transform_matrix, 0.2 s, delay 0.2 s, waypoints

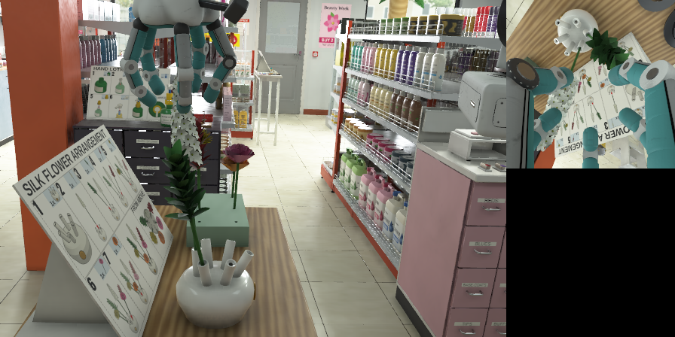R 563 414 390, 6 -20 -98, 96 27 0, 65, tips 0 -40 146, 40 -13 147, 24 33 146, -24 32 146, -39 -13 147. Base. Camera 279 984 467, 28 -92 -28, -95 -31 4
matrix: -0.267 0.962 0.058 0.563 0.941 0.273 -0.199 0.414 -0.207 0.002 -0.978 0.390; gripper: 0.065; thumb: 0.000 -0.040 0.146; index: 0.040 -0.013 0.147; middle: 0.024 0.033 0.146; ring: -0.024 0.032 0.146; little: -0.039 -0.013 0.147
base: 0.000 0.000 0.000

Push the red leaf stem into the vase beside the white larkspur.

matrix: -0.264 0.963 0.057 0.603 0.940 0.270 -0.210 0.287 -0.218 -0.002 -0.976 0.436; thumb: 0.000 -0.041 0.146; index: 0.040 -0.013 0.146; ring: -0.024 0.033 0.146; little: -0.039 -0.012 0.147
base: 0.001 0.000 0.000
